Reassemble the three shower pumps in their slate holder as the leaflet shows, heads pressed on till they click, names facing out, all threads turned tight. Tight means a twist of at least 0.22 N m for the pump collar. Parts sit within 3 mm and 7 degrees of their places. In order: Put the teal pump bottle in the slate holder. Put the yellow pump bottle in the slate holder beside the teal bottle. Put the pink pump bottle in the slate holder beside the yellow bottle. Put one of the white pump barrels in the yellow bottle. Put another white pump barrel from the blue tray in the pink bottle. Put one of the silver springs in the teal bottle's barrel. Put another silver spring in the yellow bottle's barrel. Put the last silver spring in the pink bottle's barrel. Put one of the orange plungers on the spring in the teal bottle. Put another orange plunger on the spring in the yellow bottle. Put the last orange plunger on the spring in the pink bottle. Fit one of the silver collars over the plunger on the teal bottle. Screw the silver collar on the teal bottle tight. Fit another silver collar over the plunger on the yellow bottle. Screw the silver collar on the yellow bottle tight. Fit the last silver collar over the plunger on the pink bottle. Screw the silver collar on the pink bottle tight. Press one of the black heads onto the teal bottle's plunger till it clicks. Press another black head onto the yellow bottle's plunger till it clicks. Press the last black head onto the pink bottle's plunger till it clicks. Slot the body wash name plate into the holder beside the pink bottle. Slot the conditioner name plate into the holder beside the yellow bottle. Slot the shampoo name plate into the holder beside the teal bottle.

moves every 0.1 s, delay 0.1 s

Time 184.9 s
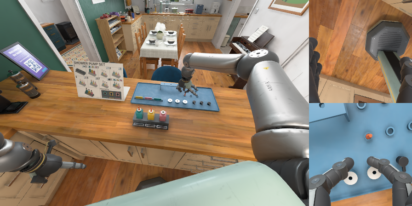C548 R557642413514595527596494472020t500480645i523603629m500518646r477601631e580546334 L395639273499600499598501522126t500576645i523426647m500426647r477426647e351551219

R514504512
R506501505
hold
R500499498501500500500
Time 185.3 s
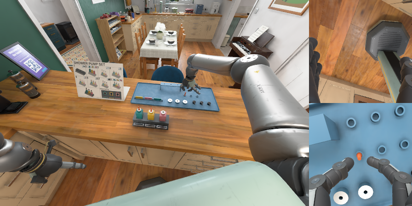C548 R564645420514595527596494472020t500480645i523603629m500518646r477601631e578549335 L395639273500600499598501522126t500576645i523426647m500426647r477426647e351551219

hold
hold
hold
hold
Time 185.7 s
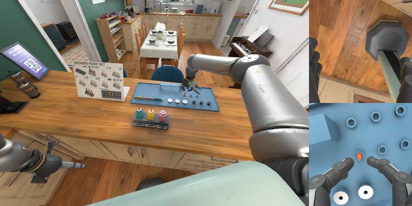C548 R564645420514595528596494472020t500480645i523603629m500518646r477601631e578549335 L395639273500600499598501522126t500576645i523426647m500426647r477426647e351551219

R499499499
hold
hold
hold
R501504498
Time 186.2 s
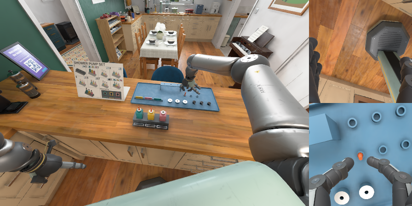C548 R564645420514595528596494472020t500480645i523603629m500518646r477601631e578549335 L395639273500600499598501522126t500576645i523426647m500426647r477426647e351551219

R501509498
R502513498500501499500
R501515499t500502500m500499500r500502498
R501514499t500505500m500495500
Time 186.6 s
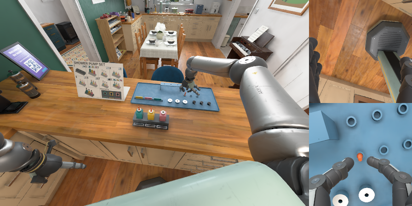C548 R564648420515595528596494472020t500480645i523603629m500518646r477601631e577551335 L395639273500600499598501522126t500576645i523426647m500426647r477426647e351551219

R501510499t500505500
R501505498t500505500m500495500
Rt500505500m500495500
Rt500505500m500495500
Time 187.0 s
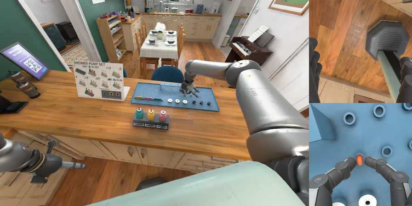C548 R564653420515595528596493472011t500485645i523603629m500514647r477600631e576554335 L395639273500600499598501522126t500576645i523426647m500426647r477426647e351551219

Rt500505500m500495500
Rt500501499m500499499
Rt500504498i500498501m500494497r500502498
Rt500507497i500494505m500489495r500499501
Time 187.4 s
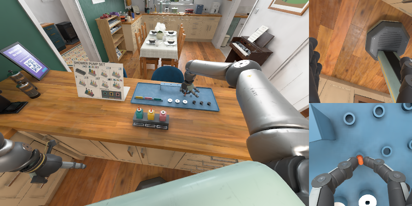C548 R564653420515595528596493472005t500488645i523603629m500511647r477600631e576554335 L395639273500600499598501522126t500576645i523426647m500426647r477426647e351551219

R500494498t500508496i500494505m500487494r500495504
R499487497i500494505r500493505
R494478491t500508497i500494505r500493505
R488472482i500493505r500493505
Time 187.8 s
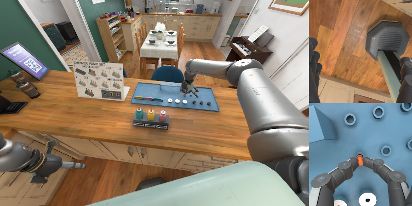C548 R564650419515595528596493472003t500489644i523596635m500510646r477594636e578550335 L395639273500600499598501522126t500576645i523426647m500426647r477426647e351551219

R478472470i500493504r500493504
R470476460i500493504m500488495r500493504
R466479456i500493504r500495503
R465479455i500493504r500494503
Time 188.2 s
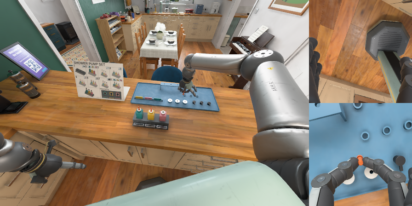C548 R555640408515595529596493472003t500489645i523588640m500510646r477586641e584544332 L395639273500600499598501522126t500576645i523426647m500426647r477426647e351551219

R465480455499500501500i500493504
R465480455i500493503
R465480454r500496502e488477500
R465480454e480471501
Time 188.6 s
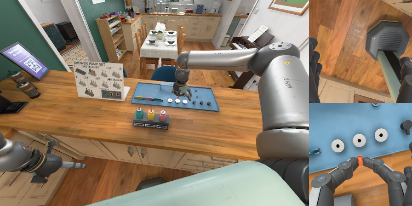C548 R540631389514595529596494472003t500489645i523580644m500510646r477581644e586538330 L395639273500600499598501522126t500576645i523426647m500426647r477426647e351551219

R465480455e476469500
R465480454499499500500e472466498
R466481454e470468497
R468483457e467468495
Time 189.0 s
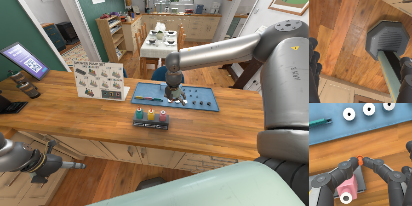C548 R525623370514595529596494472003t500489645i523577645m500510646r477578645e578524330 L395640273500600499598501522126t500576645i523426647m500426647r477426647e351551219

R472492463e468478497
R479502471e475492501
R489509483
R497511494
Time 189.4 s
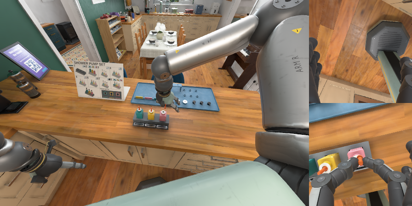C548 R513619355514595529596494472003t500489645i523577645m500510646r477578645e565515329 L395639273500600499598501522126t500576645i523426647m500426647r477426647e352551220

R501508499
R502502500499500501500
hold
R501499498500500500500
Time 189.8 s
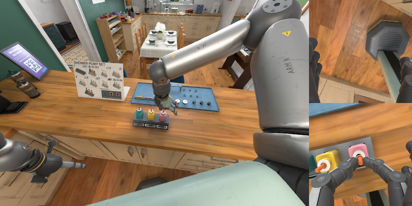C548 R512622353514595528596494472003t500489645i523577645m500510646r477578645e564516330 L395639273500600499598501522126t500576645i523426647m500426647r477426647e351551219

hold
R500503499
R500506500
R501507500
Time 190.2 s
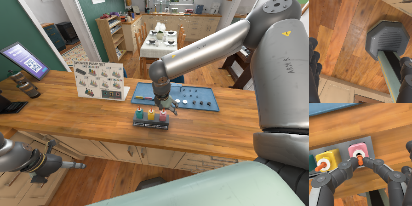C548 R511623353514595528596494472003t500489645i523577645m500510646r477578645e564517330 L395639273500600499598501522126t500576645i523426647m500426647r477426647e352551220

R502506499
R502503499
hold
hold
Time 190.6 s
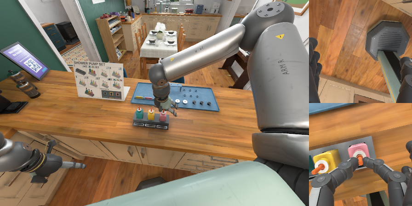C548 R511625353514595528596494472003t500489645i523577645m500510646r477578645e563518331 L395639273500600499598501522126t500576645i523426647m500426647r477426647e351551220

hold
hold
hold
R502499499
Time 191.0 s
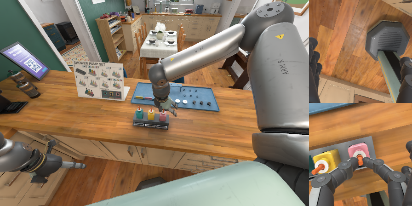C548 R511625353514595528596494472003t500489645i523577645m500510646r477578645e563518331 L395639273500600499598501522126t500576645i523426647m500426647r477426647e351551220

hold
R502500499
hold
hold
R501500500
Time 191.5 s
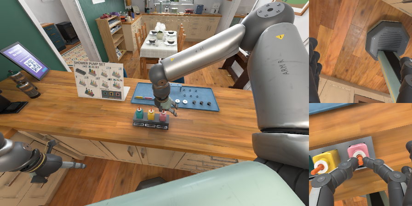C548 R511626353514595528596494472003t500489645i523577645m500510646r477578645e563519331 L395639273500600499598501522126t500576645i523426647m500426647r477426647e351551220

R501501500
R501502499
R501502499
hold
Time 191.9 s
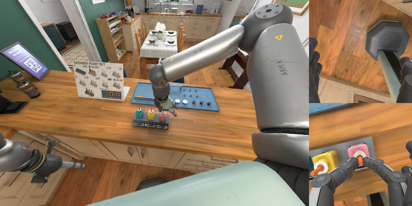C548 R511626354514595528596494472003t500489645i523577645m500510646r477578645e563519331 L395639273500600499598501522126t500576645i523426647m500426647r477426647e351551220

R502501499
R502500499
hold
R501500499
R501502499
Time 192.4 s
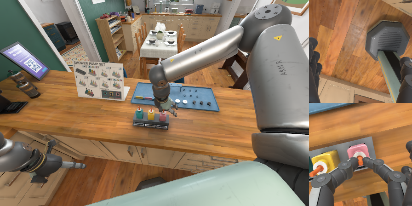C548 R512627354514595528596494472003t500489645i523577645m500510646r477578645e563519331 L395639273500600499598501522126t500576645i523426647m500426647r477426647e351551220

R501504499t500506497m500491496
R501504499t500502499m500497499
Rt500499500m500501500
hold
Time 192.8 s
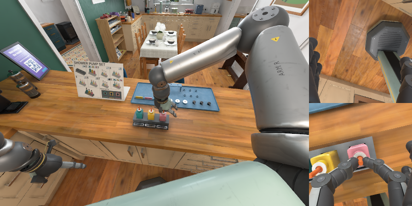C548 R511628354514595528596494472003t500489645i523577645m500510646r477578645e562520332 L395639273500600499598501522126t500576645i523426647m500426647r477426647e352551220

Rt500499500
Rt500499500m500501500
Rt500496500i500502499m500503500r500502499
Rt500492500i500510495m500507500r500509495
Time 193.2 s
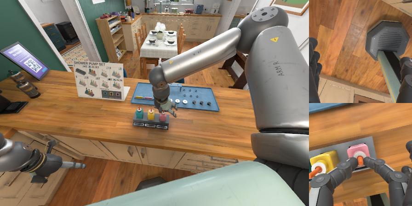C548 R511628354514595528596494472007t500487645i523577645m500512646r477578645e562520332 L395639273500600499598501522126t500576645i523426647m500426647r477426647e351551220

Rt500493500i500514493m500506500r500514492
Rt500496500i500517490m500504500r500516490
Ri500515490r500513491
Ri500511492r500511492
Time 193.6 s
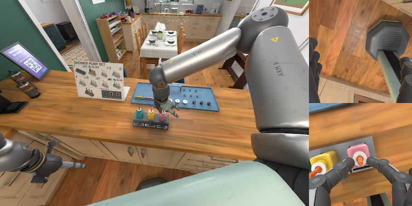C548 R511628354514595528596494472019t500481645i523591638m500518646r477590638e562520332 L395639273500600499598501522126t500576645i523426647m500426647r477426647e351551220

Rr500508494
Ri500503497
hold
R501498499i500501499
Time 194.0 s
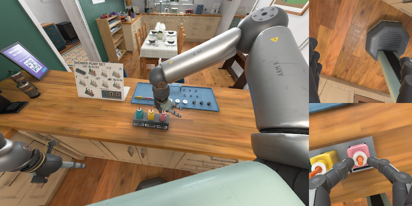C548 R511628354514595528596494472020t500481645i523601631m500518646r477602630e562520332 L395639273500600499598501522126t500576645i523426647m500426647r477426647e351551220

R501494499i500504496
R502488499i500504496
R502479499
R502472499i500504496
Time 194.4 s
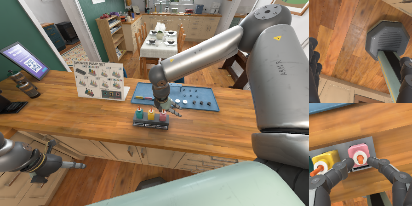C548 R511626354514595528596494473020t500481645i523600632m500518646r477602629e563519331 L395639273500600499598501522126t500576645i523426647m500426647r477426647e352551219

R501475499i500504496
R501484499
R502492499
hold
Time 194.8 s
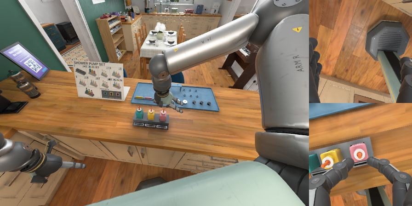C548 R511616354514595528596494472020t500481645i523600632m500518646r477602629e565514328 L395639273500600499598501522126t500576645i523426647m500426647r477426647e351551220

hold
hold
R501499499t500499500i500502498
Rt500492503i500499501m500508503r500496503
Rt500477505i500492505m500526505r500487509
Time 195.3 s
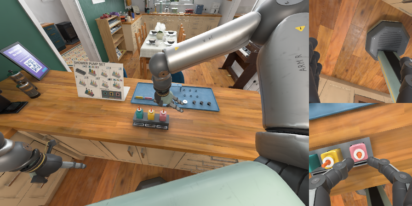C548 R512616354514595528596494472020t500481645i523599632m500518646r477602629e566513328 L395639273500600499598501522126t500576645i523426647m500426647r477426647e351551220

Rt500456503i500483511m500539503r500479514
Rt500455499i500478512m500546497r500477513
Rt500463495
Ri500490504
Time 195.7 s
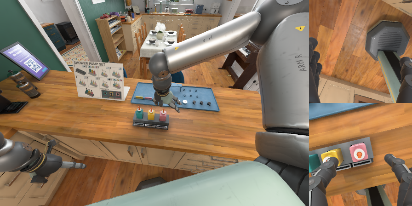C548 R511616354514595528596494472092t500445650i523584642m500556651r477583643e566513328 L395639273500600499598501522126t500576645i523426647m500426647r477426647e351551220

Rm500507498
hold
Rt500499499i500498500m500499500r500498500
R503501501500501500500t500504499i500495500m500494500r500494500
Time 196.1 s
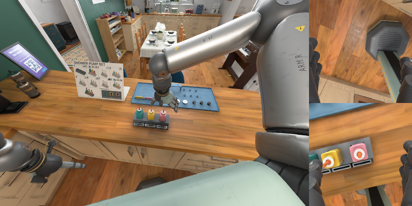C548 R511616354514595528596494472126t500426646i523574646m500574647r477575646e566513328 L395639273500600499598501522126t500576645i523426647m500426647r477426647e351551220

R505502503499503500500t500508500i500492500m500491500r500492500
R507504505499506500500t500510500i500490500m500490500r500490500
R510506508499508501500t500510500i500490500m500490500r500490500
R514508511498510501500t500508500i500490500m500490500r500490500e504505502
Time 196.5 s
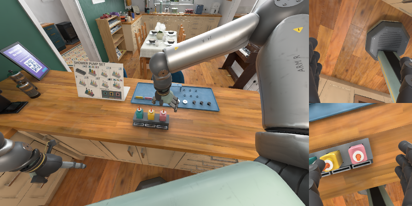C548 R513617355516595526594493468114t500433646i523565647m500564647r477565647e566514329 L395639273500600499598501522126t500576645i523426647m500426647r477426647e351551220

R518510515497513501500t500506500i500489500m500490500r500489500
R520513518497516502500t500506499i500489500m500489499r500489500
R523515520497518502500t500506499i500489500m500489500r500489500
R525515522497520502500t500507499i500489500m500489500r500489500
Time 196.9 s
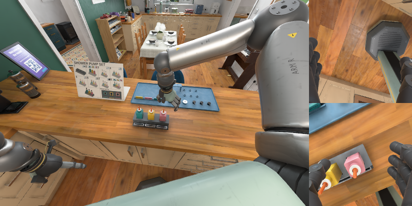C548 R519622361518596519587494451093t500441646i523552647m500552647r477552647e569518330 L395640273500600499598501522126t500576645i523426647m500426647r477426647e352551220

R525515522496520502500t500508500i500488500m500489500r500489500
R525516522497520503500t500509500i500488500m500489500r500488500
R525516522497520503500t500510500i500495500m500495500r500490500
R525516522498520503500t500510500i500495500m500495500r500495500
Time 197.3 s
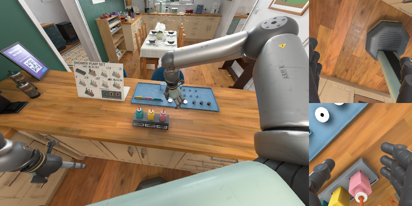C548 R530629371519598508568493427071t500449645i523538647m500538647r477539647e573526332 L395640273500600499598501522126t500576645i523426647m500426647r477426647e351551219

R526516522498520504500t500510500i500496500m500496500r500497500
R525516521498519504500t500510500m500496500r500498500
R525516522498520504500t500501500i500499500m500499500
R525515522499520504500t500504499i500496499m500496499r500496499
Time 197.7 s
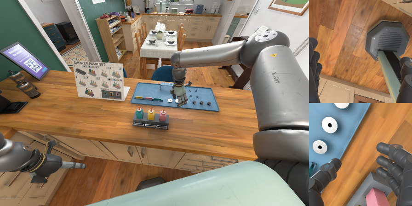C548 R540636380515599499544492411055t500460645i523533647m500533647r477533647e576533333 L395640273500600499598501522126t500576645i523426647m500426647r477426647e351551219

R526516522499520504500t500502500i500499500m500499500r500499500
R525516521499519504500t500501500
R524515520500518504500t500504500i500499500m500498500r500499500
R521513517501517504500t500501500i500501500m500501500r500501500
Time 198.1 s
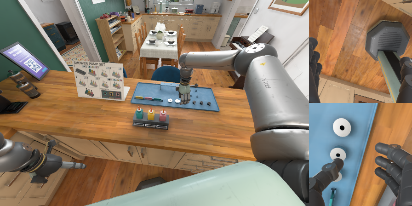C548 R550643390508599493516492402051t500463645i523532647m500532647r477531647e576542335 L395639273500600499598501522126t500576645i523426647m500426647r477426647e351551219

R519511515501515503500t500501500i500499500m500500499r500500499
R515509512500511502500t500502500i500501500m500501500r500501500
R511507509500509502500
R508504505501506502500
